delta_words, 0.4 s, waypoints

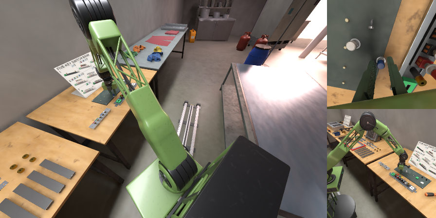R -457 660 775, -1 100 0, 98 1 22, 26. Base. Camera 676, 0 74 68, 100 0 0

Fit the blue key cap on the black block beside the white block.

R left 1 down 2 tipaway 0 B500500500
